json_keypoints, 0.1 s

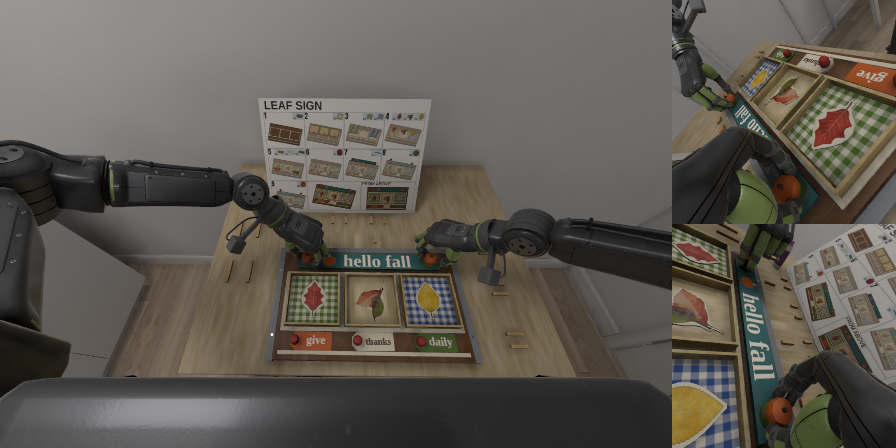R 371 -232 846, -1 1 -100, 61 79 0, 24, tips 15 27 124, 24 66 126, 6 65 125, -10 42 56, -22 42 51. L 373 70 846, 2 0 -100, 28 96 1, 23, tips 16 -28 124, 25 -64 125, 6 -67 125, -10 -43 56, -22 -41 51. Base. Head 0 56. Camera 93 0 1405, 56 0 -83, 0 -100 0
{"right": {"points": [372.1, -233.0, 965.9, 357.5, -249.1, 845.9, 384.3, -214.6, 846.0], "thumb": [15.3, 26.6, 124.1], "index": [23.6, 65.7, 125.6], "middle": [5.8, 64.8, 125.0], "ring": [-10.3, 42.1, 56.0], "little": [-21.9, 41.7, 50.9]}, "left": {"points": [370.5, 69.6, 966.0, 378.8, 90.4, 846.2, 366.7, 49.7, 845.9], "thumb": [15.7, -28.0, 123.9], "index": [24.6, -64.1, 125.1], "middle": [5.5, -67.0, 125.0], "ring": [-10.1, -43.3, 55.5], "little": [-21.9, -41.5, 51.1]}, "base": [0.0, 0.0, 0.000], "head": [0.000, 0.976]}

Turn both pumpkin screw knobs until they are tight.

{"right": {"points": [370.9, -232.0, 965.8, 358.6, -240.6, 845.9, 381.0, -222.7, 845.7], "thumb": [16.8, 45.4, 118.2], "index": [21.9, 54.0, 122.2], "middle": [6.2, 54.7, 121.2], "ring": [-10.5, 42.3, 55.9], "little": [-21.2, 40.8, 51.5]}, "left": {"points": [373.5, 70.3, 966.1, 382.4, 82.5, 846.3, 369.0, 58.2, 846.0], "thumb": [14.2, -45.1, 118.2], "index": [22.6, -53.4, 121.7], "middle": [5.5, -57.2, 122.1], "ring": [-10.2, -43.6, 55.3], "little": [-21.5, -41.5, 51.1]}, "head": [0.002, 0.977]}
